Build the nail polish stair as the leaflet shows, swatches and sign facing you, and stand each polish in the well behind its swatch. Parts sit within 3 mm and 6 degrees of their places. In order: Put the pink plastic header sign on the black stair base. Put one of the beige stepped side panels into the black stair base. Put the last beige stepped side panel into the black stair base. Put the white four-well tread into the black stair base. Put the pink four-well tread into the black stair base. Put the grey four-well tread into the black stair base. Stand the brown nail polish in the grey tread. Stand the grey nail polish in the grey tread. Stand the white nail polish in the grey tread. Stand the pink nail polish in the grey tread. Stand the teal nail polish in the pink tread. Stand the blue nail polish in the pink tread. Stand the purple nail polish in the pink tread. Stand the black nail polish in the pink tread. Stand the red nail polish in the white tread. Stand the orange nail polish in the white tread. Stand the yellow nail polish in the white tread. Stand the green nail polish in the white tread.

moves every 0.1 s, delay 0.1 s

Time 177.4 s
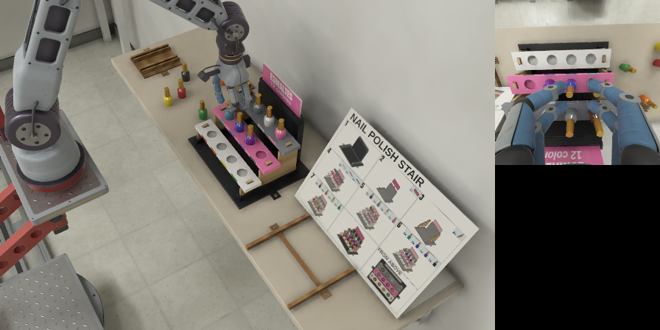C550 R487759523500600500448500586032t518476646i518524647m482524646r482476647e412643500

R472510549
R472512549
R472512548
R472513548
R472513548
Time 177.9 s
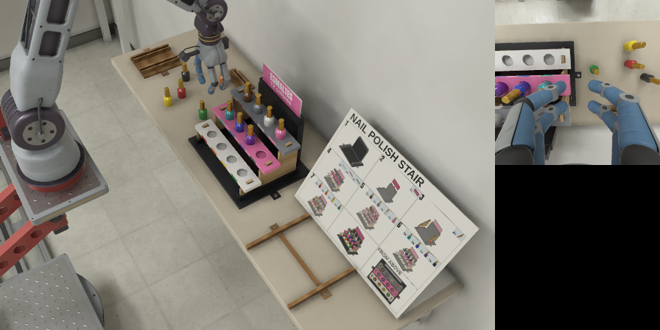C550 R473765548500600500448500586032t518476646i518524647m482524646r482476647e409644510

R472514549
R472514549
R472515548500500500500
R473516548
R473516548
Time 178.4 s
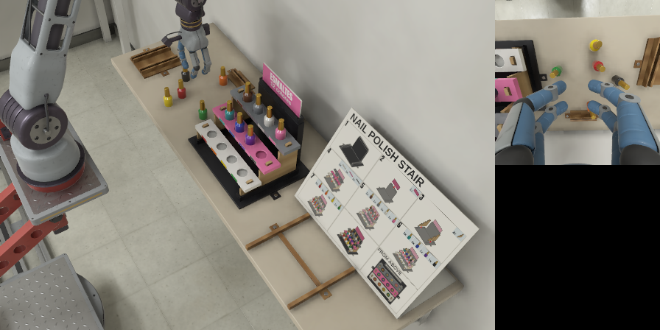C550 R459772573500600499448501586032t518476646i518524647m482524646r482476647e407648524

R474517546
R475518543
R480519534
R487518522
R494515511
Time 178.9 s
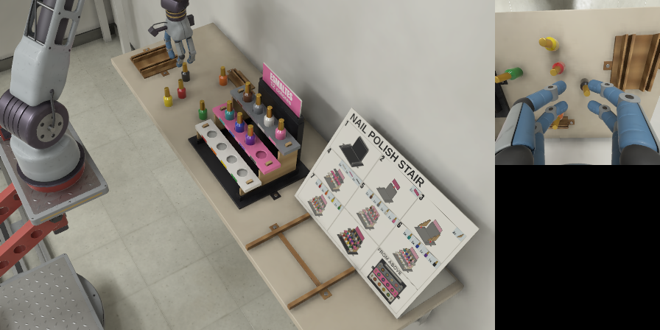C550 R447781593500600499448501586032t518476646i518524647m482524646r482476647e407654538

R498510504
hold
R500501500
hold
hold
R500505500t500503500i500495500m500497500r500504500
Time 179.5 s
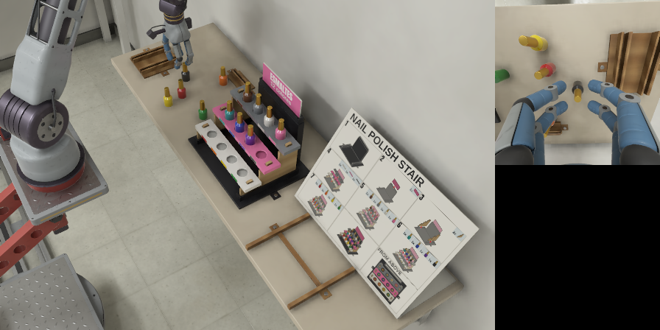C550 R446784595500600500448500586032t518476646i518524647m482524646r482476647e407656539

R499511500t500504500i500494500m500495500r500505500
R499516500t500504500i500494500r500505500
R499517500t500504500i500494499m500495500r500505500
R500513500t500504500i500494500m500495500r500505500
R500507499t500504500i500494500m500495500r500505500
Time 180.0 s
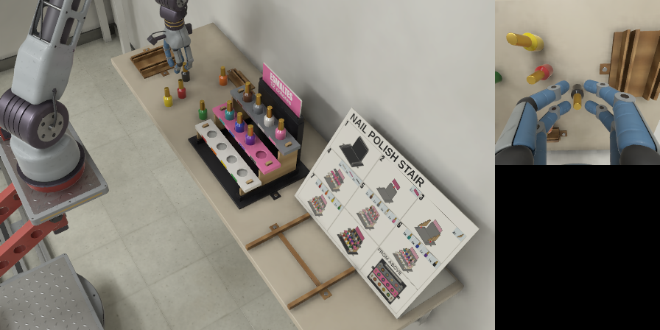C550 R446791595500600500448500586018t518482646i518516647m482518647r482483647e409659542

Rt500504500i500495500m500495500r500505500
R500501500t500504500i500494500m500495500r500505500
Rt500504500i500494500m500495500r500506500
Rt500504501i500494500m500500499r500500499
Rt500504500i500495499m500501499r500500499
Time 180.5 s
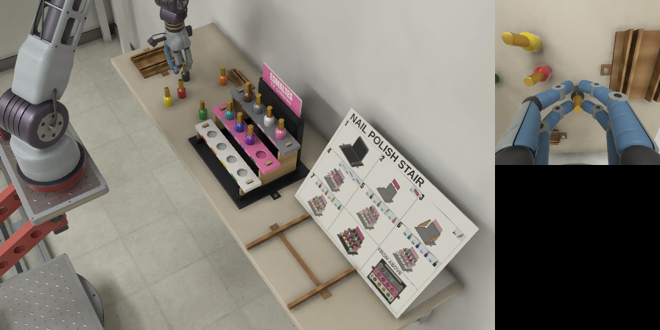C550 R446792595500600500448500586003t518488647i518508647m482514647r482486648e409659542

Rt500505500
Rt500506500i500498500
Rt500503500i500499500
Rt500503498i500494497m500494498r500507498
Ri500494497m500495499r500506498
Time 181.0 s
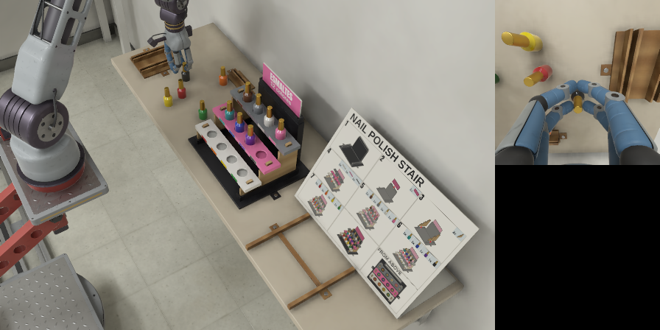C550 R446792595500600500448500586000t518493647i518506647m482515646r482486647e409659543

Rt500504498i500493497m500494498r500507498
hold
R500497500
R500492500
R503484495
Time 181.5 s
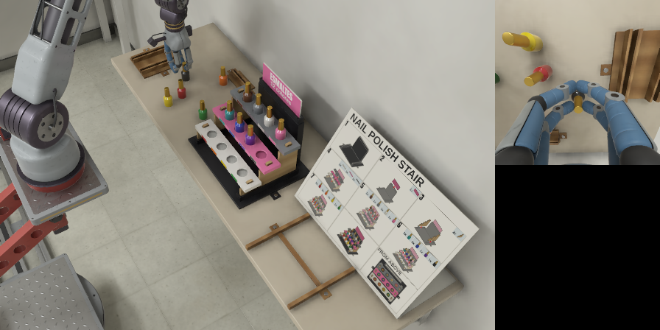C550 R446790595500600500448500586000t518493647i518505646m482514646r482487647e409658542

R508477486
R515472474
R520470466t500503498i500494498
R523469461
R524470458
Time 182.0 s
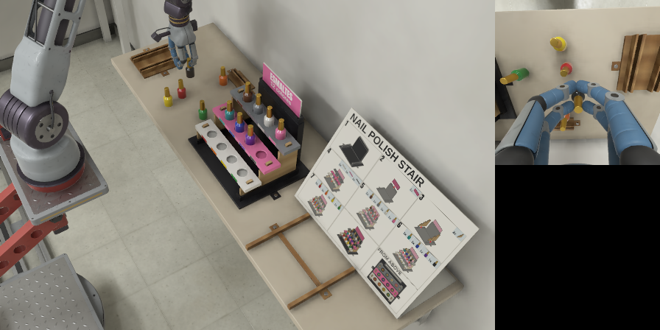C550 R453777582500600500448500586000t518492646i518505647m482514646r482487647e408650529

R525472457i500495498
R525474457t500503499
R525474457
R525474457
R526475456
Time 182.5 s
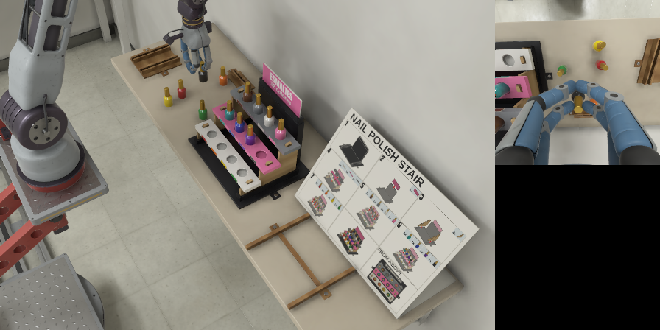C550 R466763560500600500448500586000t518492647i518504647m482514646r482487647e406643513

R526476456
R526476456
R526475457i500496498
R526476456
R526477456t500503498
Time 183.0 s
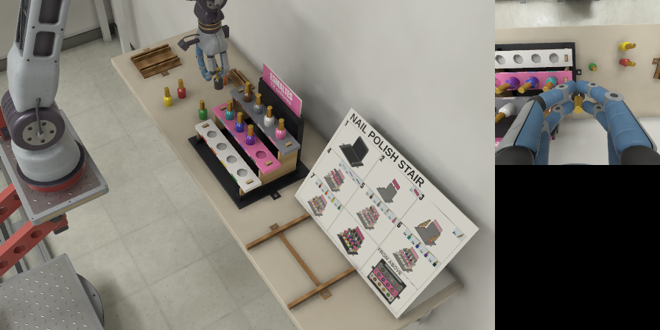C550 R479751538500600500448500586000t518492647i518504646m482514646r482487647e405641502

R526478455
R526480455
R527483454
R528486453
R528492452
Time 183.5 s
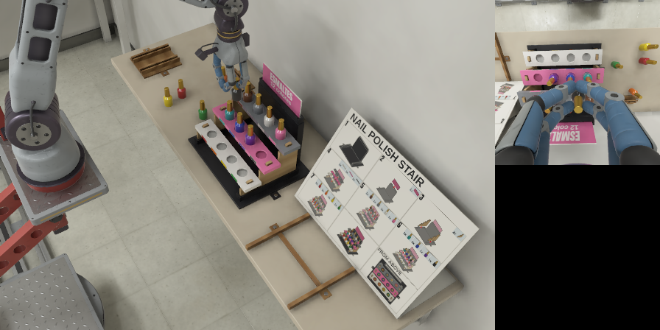C550 R492741514500600500448500586000t518492646i518504646m482514646r482487647e408640494

R528499452
R526511455t500502499
R524525460
R519537469
R512543480
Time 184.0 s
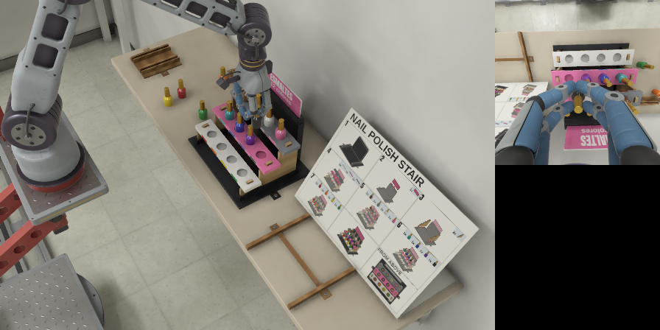C550 R504749493499600500448500586000t518491646i518504646m482514646r482487647e419645488

R506540490
R502532496
R501521498
R500511500
R500505500
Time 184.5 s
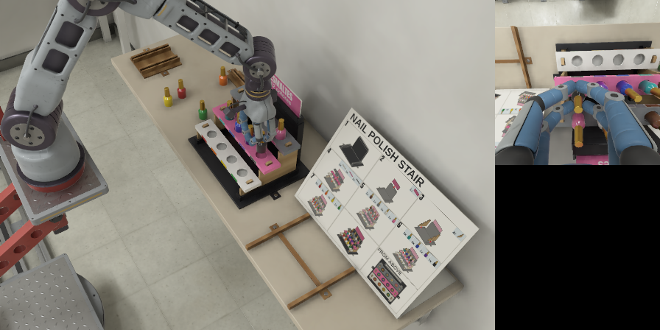C550 R506764490500600500448500586000t518491646i518504646m482514646r482487647e426649487

Ri500497498
hold
hold
R500502500
R500505499
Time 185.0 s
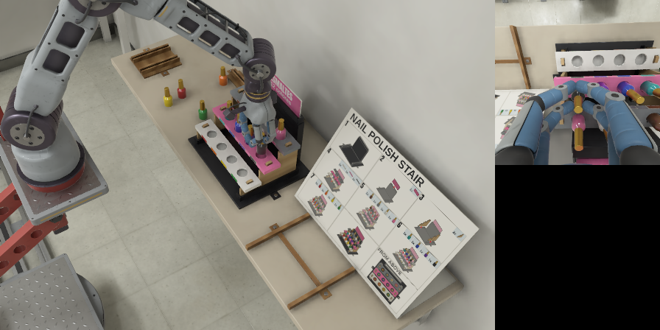C550 R506764490500600500448500586000t518491646i518504646m482514646r482487647e426650487

R499509499
R499510499
R499510500
R500509500
R500507500
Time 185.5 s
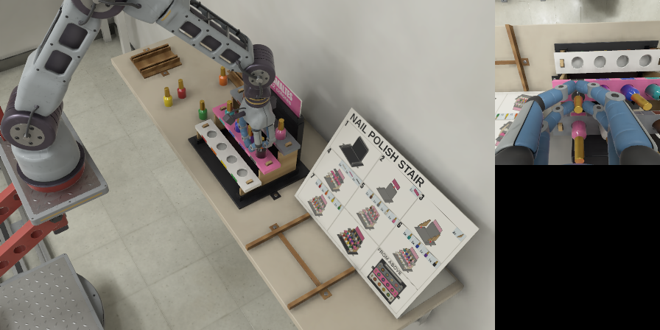C550 R506769490500600500448500586000t518491646i518504646m482514646r482487647e428651487

hold
R500502500m500494499
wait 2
R500501500t500501499i500499499m500495498r500504498
Rt500493500i500508500m500501499r500498499
Rt500485500i500518501m500507500r500491500
Rt500484501i500520502m500509501r500489501
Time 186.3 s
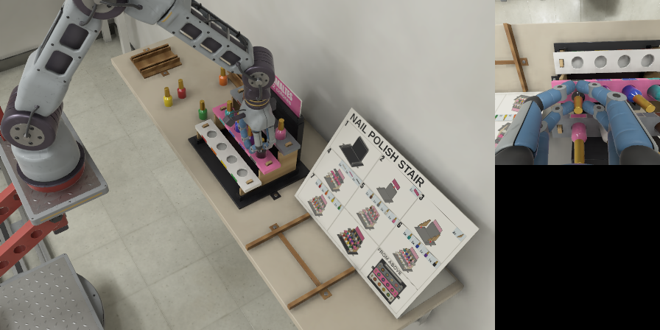C550 R506769490500600500448500586011t518485646i518511646m482516646r482485646e429651487

Ri500514501m500509501
R500499500t500496500m500505500
Rm500502500r500498500
Rt500501500
R500499500
R500494500i500499500
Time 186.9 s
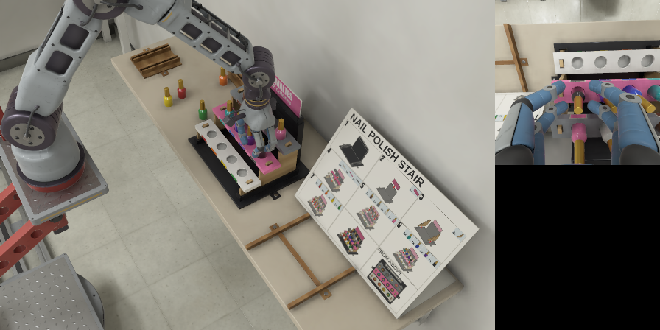C550 R506769490500600500448500586034t518475646i518525647m482524647r482476647e429651487

R499488501t500501500
R495479506500502500500
R490473515500505500500
R480477529500509500500
R472488540500511500500
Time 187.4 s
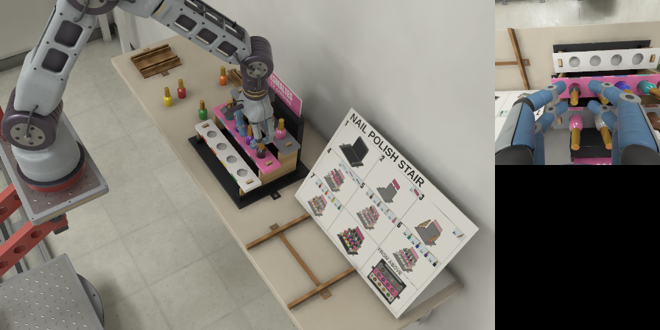C550 R503760494500600500452500588032t518476646i518524647m482524647r482476647e421647489

R466498546500513500500
R465502547500513500500
R466505548501513500500
R466507547501513501500
R466509547501513501500
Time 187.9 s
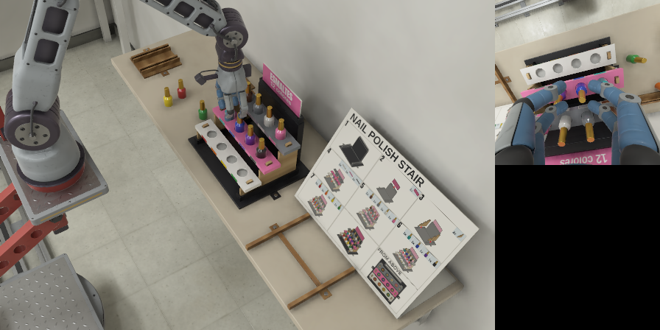C550 R487760517501600500473501596032t518476646i518524647m482524647r482476647e411642498

R466510547500513501500
R467510547500513500500
R467511547501513500500
R467511546501513500500
R467512546501513500500
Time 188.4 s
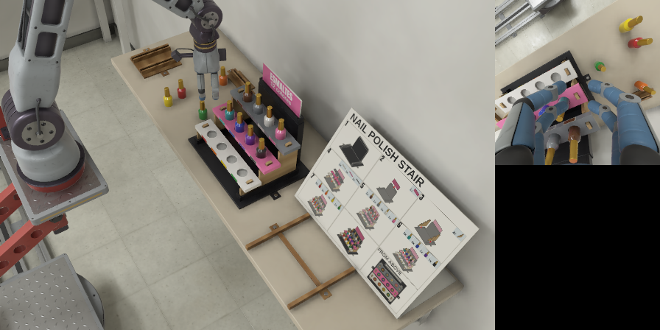C550 R470765541500600500496500600032t518476646i518524647m482524647r482476647e406642507

R467513546501513500500
R467514546501513501500
R468515546501513501500
R468518545500513500500
R470520542500513500500
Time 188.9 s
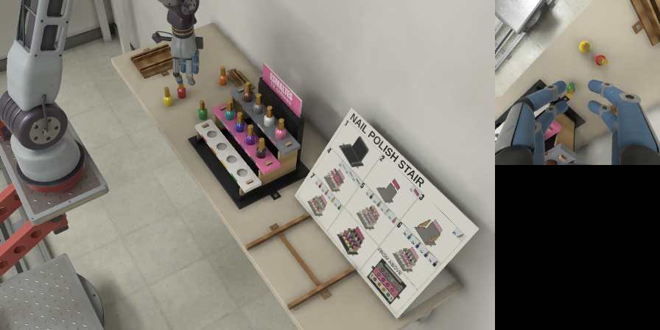C550 R453772565500600500518500598032t518476646i518524647m482524647r482476647e403644519

R474523537501511500500
R482523525501508500500
R490521514
R497515505
R499508501
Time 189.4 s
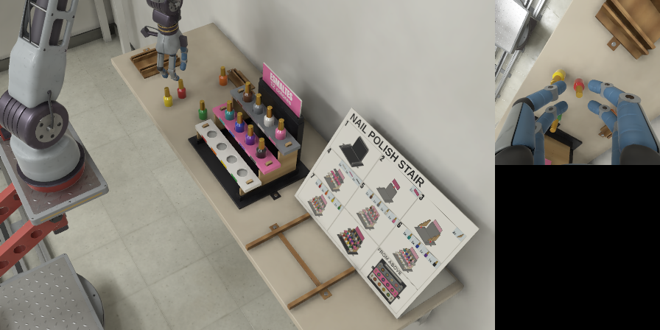C550 R444783578501600500532500595032t518476646i518524647m482524647r482476647e405649530

hold
hold
hold
R500505500t500503500i500496500m500496500r500504500
R499511500t500505500i500495500m500495500r500505500
R499516500i500495500m500495500r500505500
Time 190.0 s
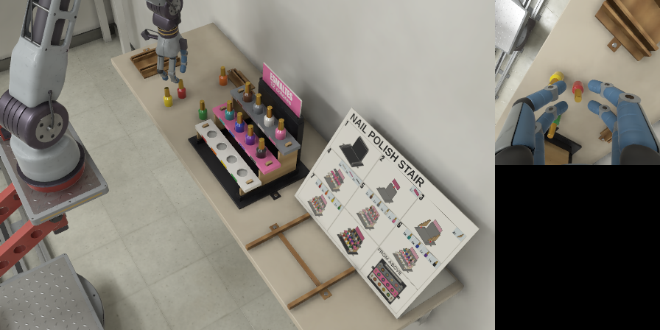C550 R444786578501600500532500595029t518478646i518522647m482523647r482478647e406650531

R499517500t500505500i500495500m500495500r500505500
R500513501t500505500i500495500m500495500r500505500
R500507501i500495500m500495500r500505500
R500502500t500504500i500495500m500495500r500505500
Rt500504500i500495500m500495500r500505500
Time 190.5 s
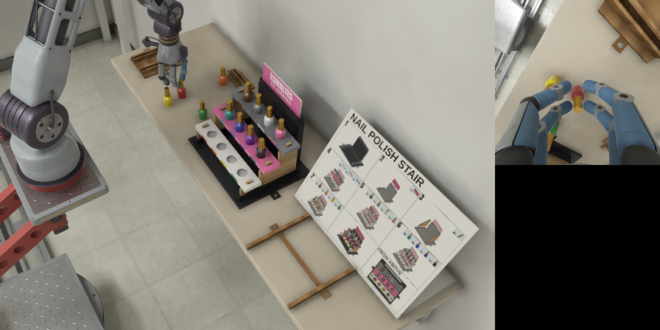C550 R443792579500600500532500595014t518485646i518515647m482515647r482485647e408653534

Rt500504500i500494500m500497500r500506500
Rt500504500i500494499m500499499r500500499
Rt500504500i500494500r500500499
Rt500504500i500495500m500499499
Rt500504500
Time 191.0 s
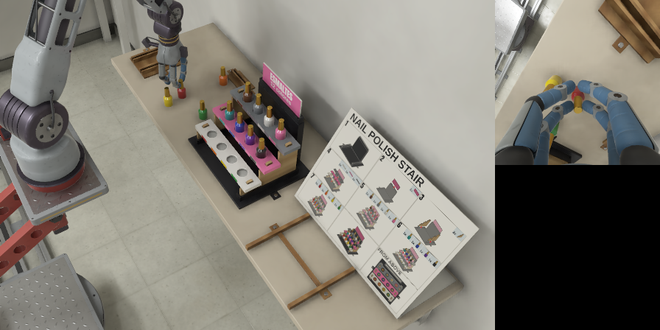C550 R443792579501600500532500595000t518491646i518507647m482515647r482486647e408653534

Rt500501500i500498499m500497499r500503499
Rt500505498i500492496m500491497r500509497
Rt500502498i500495497m500494498r500506498
hold
hold
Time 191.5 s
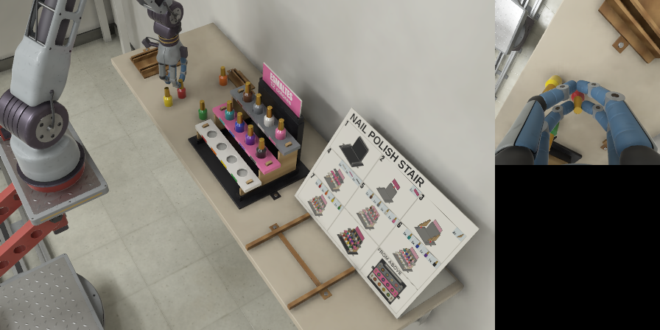C550 R443792579500600500532500595000t518492646i518505646m482514647r482487647e408653534

R500495500
R500489499
R501480491500495500500
R502475481500490500500
R503474467500486500500
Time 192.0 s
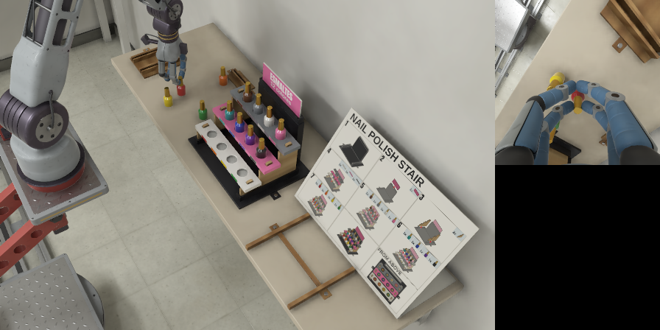C550 R444785575500600500525500597000t518492646i518505646m482514647r482487647e405649528

R505479456500483500500
R506485449500481500500
R507488447500481500500
R511489448499481500500
R515488449499481500500
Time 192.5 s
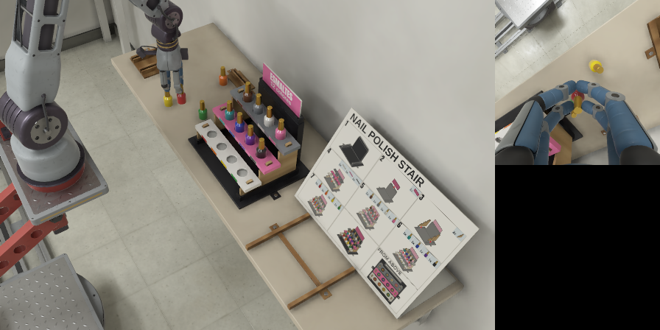C550 R447776551500600501494499600000t518492646i518505646m482514647r482487647e400641511

R522489452499481500500
R528489455500481500500
R534489458499481500500
R536489461499481500500
R536493465499482499500
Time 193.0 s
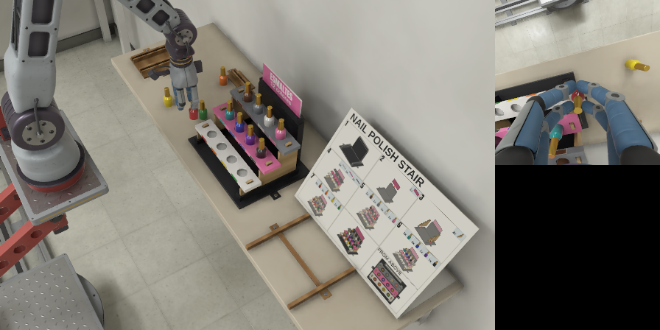C550 R461771528500600501462499593000t518492646i518505646m482514647r482487647e402639500

R534499469500484499500
R524507478499489500500
R514512488499495500500
R505511496
R502506499
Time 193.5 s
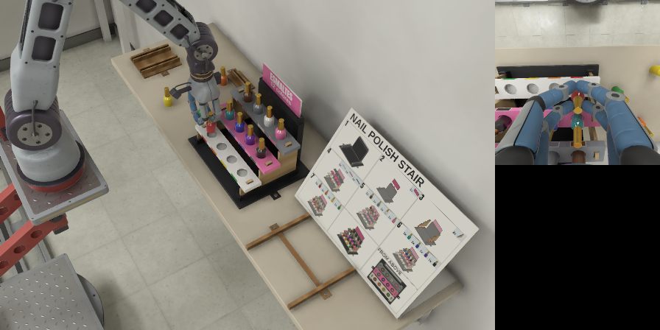C550 R471774518500600501448499585000t518492646i518505646m482514647r482487647e410642498

R500502500
hold
Rt500502499
hold
hold
R500503501
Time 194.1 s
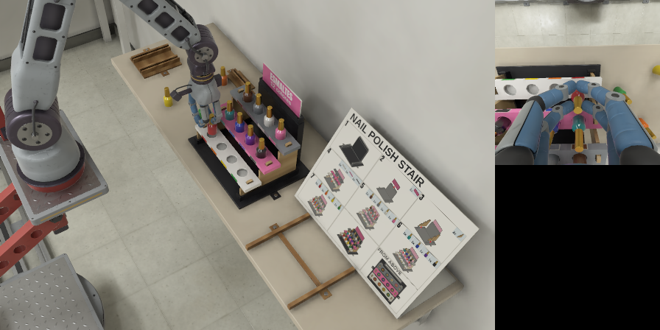C550 R471774518500600500448500585000t518492646i518505646m482514647r482487647e410642498

R501506501
R501509501
R500509500
R500510500
R500509500
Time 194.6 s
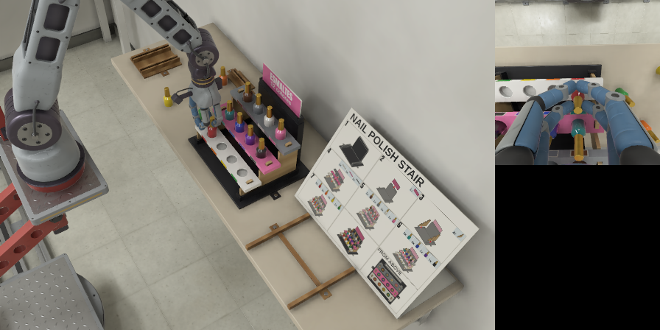C550 R472778518500600500448500585000t518492646i518505646m482514647r482487647e413643499

R500506500
R500503500
R500503500
hold
hold
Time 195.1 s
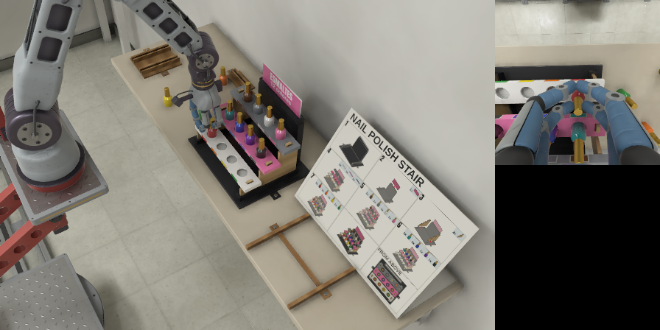C550 R472780518500600501448500585000t518492646i518505646m482514646r482487646e414644500

hold
R500501500
R500500500t500498500i500502500m500499499r500501499
Rt500489501i500512501m500505500r500494500
Rt500485500i500518500m500509500r500490500
Rt500487500m500510500r500490500
Ri500510500m500507500
Rm500503500
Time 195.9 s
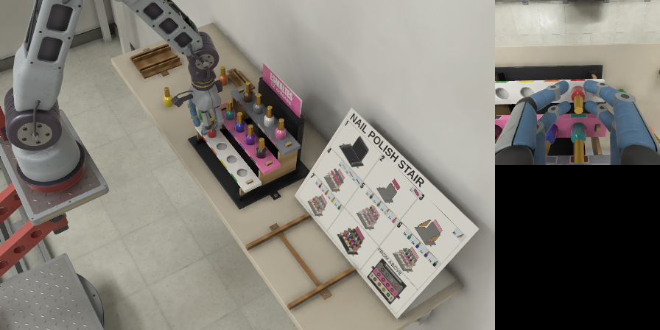C550 R472780518500600501448500585028t518477646i518521646m482522646r482478646e414644500

R500497500
R500491500
R500481503
R500469507
R502467520
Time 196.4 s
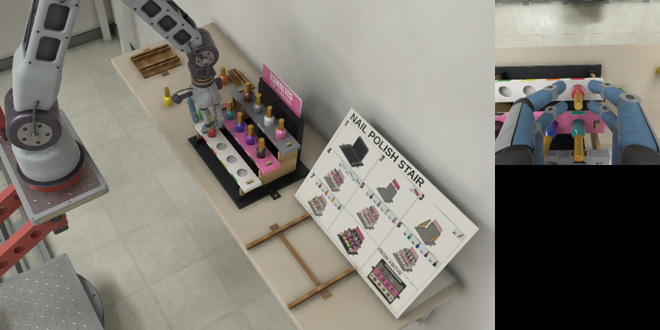C550 R472775519500600500448500585032t518476646i518524646m482524646r482476646e409642498

R504473537
R504487552
R504497557
R504505558
R505510558
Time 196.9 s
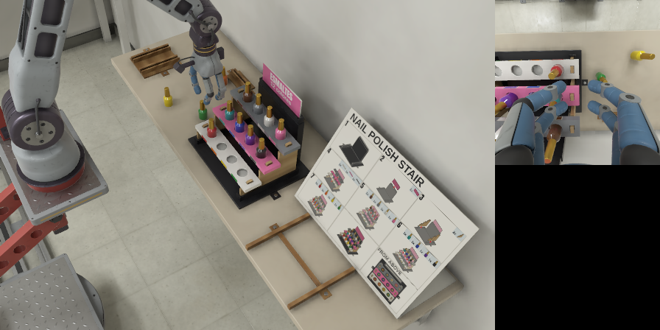C550 R474766541500600500448500585032t518476646i518524646m482524646r482476646e410643508

R504512558
R505514557
R504515557
R505517557
R504518555
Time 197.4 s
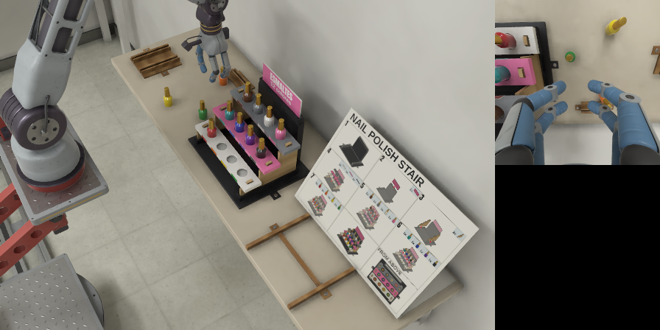C550 R476773570500600500448500585032t518476646i518524646m482524646r482476646e418653525

R504519551
R503520541
R502521527
R501517513
R501510504
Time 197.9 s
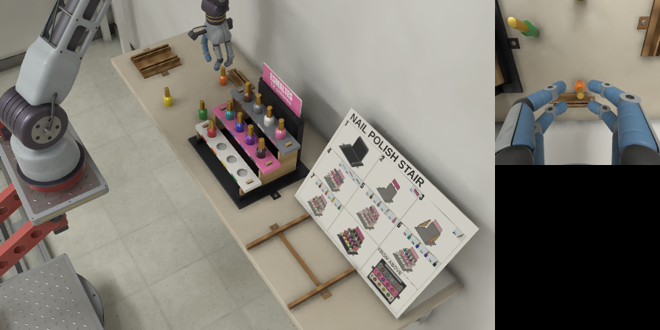C550 R478782590500600500448500585032t518476646i518524646m482524646r482476646e423664537

R500504500500500500500
hold
hold
R500500500
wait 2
R500505500t500503500i500497500m500497500r500502500
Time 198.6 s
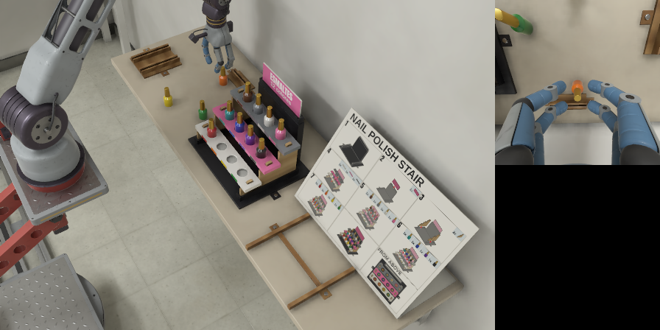C550 R478784590500600500448500585032t518476646i518524646m482524646r482476646e424664538

R499510499t500504500i500496500m500496500r500504500
R499516499t500504500i500496500m500496500
R499517500t500504500i500496500m500496500r500504500
R500514500t500504500i500496500m500496500r500504500
R500507500t500504500i500496500m500496500r500504500
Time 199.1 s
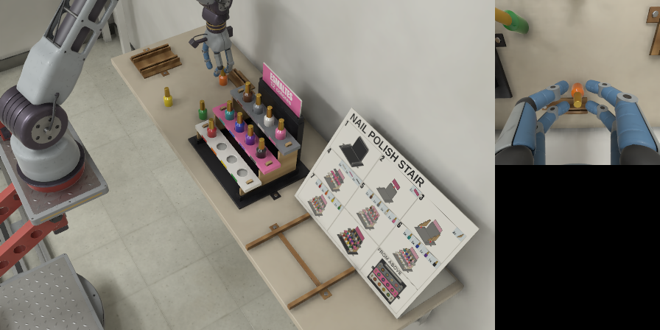C550 R477791590500600500448500585022t518481646i518519646m482519646r482480646e426667540

Rt500504500i500496500m500496500r500504500
Rt500504500i500496500m500496500r500504500
Rt500504500i500496500m500496500r500504500
Rt500504500i500496500m500496500r500504500
Rt500504500i500496500m500499500r500504500
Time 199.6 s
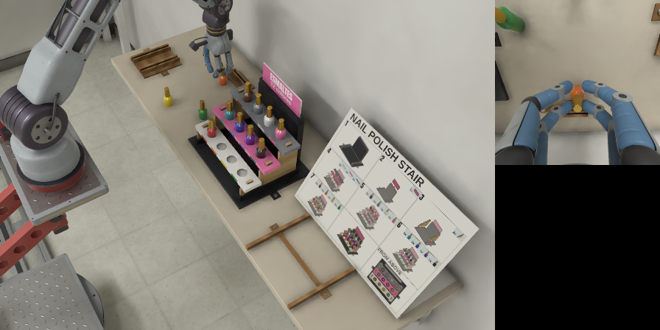C550 R477792590500600500448500585010t518487646i518513646m482514646r482485646e426667540

Rt500504500i500495500m500501500r500499500
Rt500504500i500495500
Rt500504500i500495500
Rt500504500i500495500
Rt500502499i500495498m500494498r500506498
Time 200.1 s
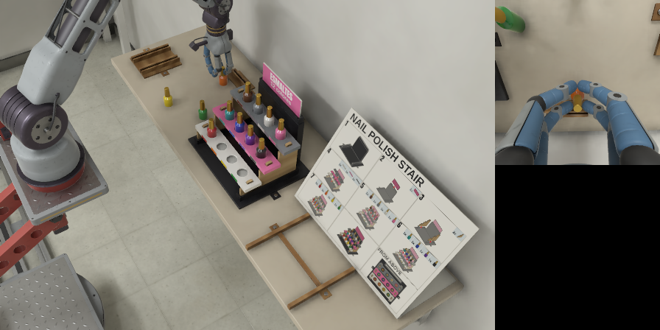C550 R477791590500600500448500585000t518493647i518507647m482515647r482485647e426667540

Rt500501500i500498500m500498500r500501500
Rt500502500i500497499m500500501
Rt500504499i500494498m500496499r500504499
Rt500504498i500493497m500495498
Rt500505498i500493497m500494498r500505498
Ri500493497
Rm500495498
Rt500504498
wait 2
R500495500i500494497
R500488498t500503498
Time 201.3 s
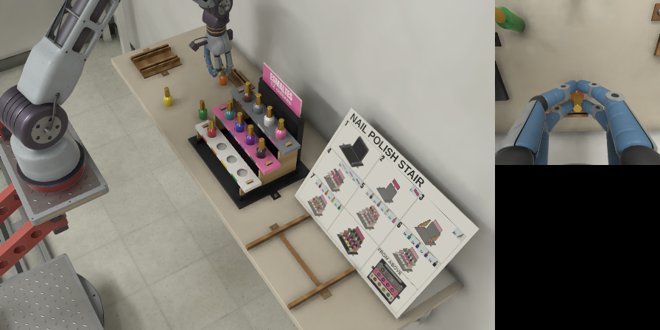C550 R477792590500600500448500585000t518494647i518506647m482513646r482486646e426667540

R499480489
R499475477
R498473463i500495498
R498473455
R497475450
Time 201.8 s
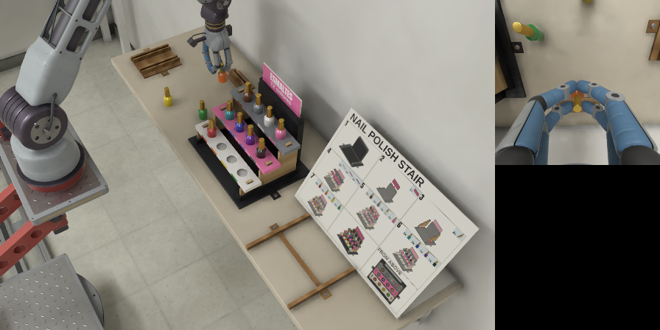C550 R477781580500600500448500585000t518493646i518506647m482513646r482486646e421657529

R497476449
R497477448t500503499
R498477449
R498477449
R499477449t500503498i500496498
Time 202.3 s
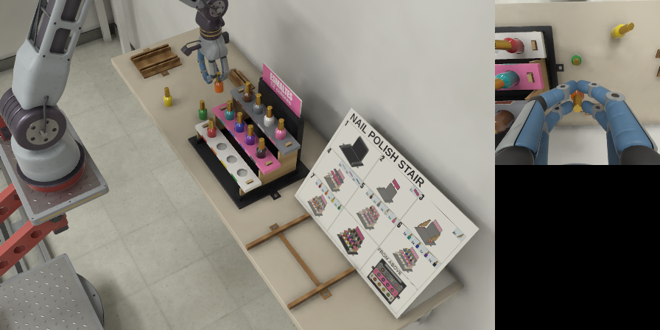C550 R475769554500600501448499585000t518493647i518506647m482513646r482486646e412646512

R499477448
R499479448
R500481447
R501486447
R504498448t500502499
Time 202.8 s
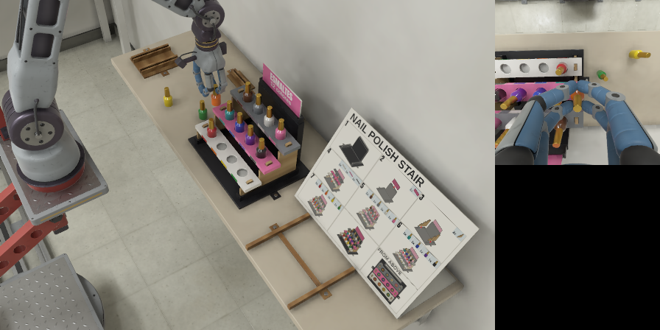C550 R475758527500600501448499585000t518493646i518506646m482513646r482486646e403639498

R507511451
R509527461
R509534472
R506533485
R503525493
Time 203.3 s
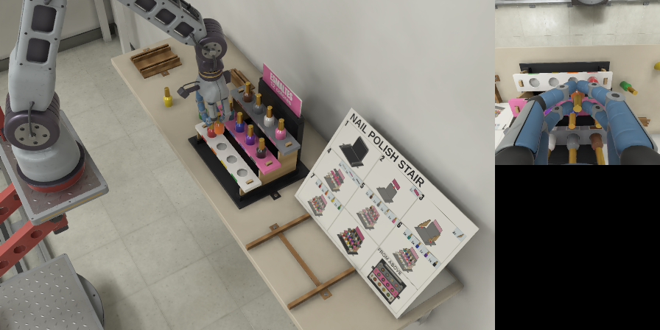C550 R478768507499600500448499585000t518493646i518506646m482513646r482486646e411642493

R501515498
R501508499
hold
hold
hold
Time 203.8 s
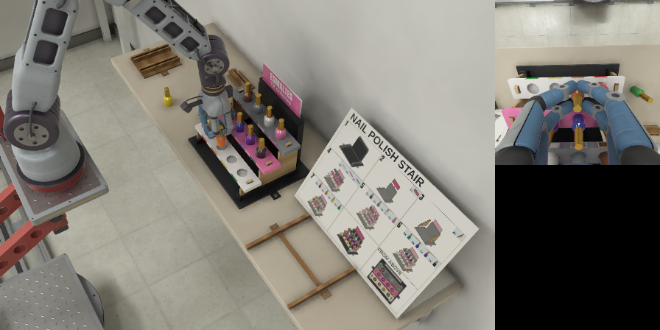C550 R479774506500600500448500585000t518493646i518506646m482513646r482486646e414643494

hold
hold
R500504501
R500508501
R499511501
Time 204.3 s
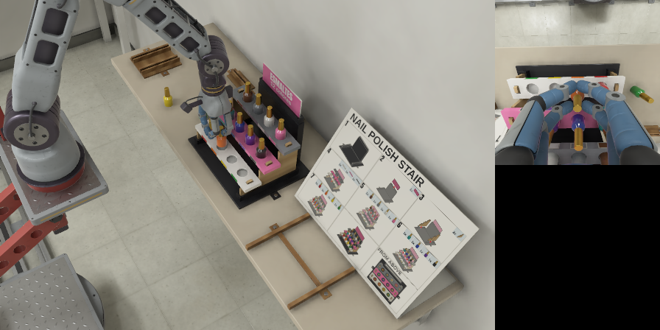C550 R479775507500600500448500585000t518493646i518506646m482513646r482486646e415643494

R499511500
R500509500
R501506500
hold
hold
